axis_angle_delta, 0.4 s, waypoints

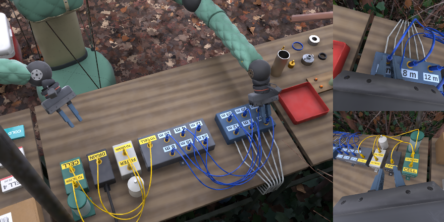R 845 -142 211, 73 23 -65, 30 -96 0, 26. L 1109 566 70, 68 -10 -73, -15 -99 1, 13. Camera 1548 -171 1305, -46 27 -85, 47 88 2

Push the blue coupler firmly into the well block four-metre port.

right position: -0.1 -0.1 0.1; rotation: 0.36 -0.61 0.70 0.1
left position: 0.0 -0.1 -2.1; rotation: -0.07 1.00 0.05 2.0; gripper: 0.0
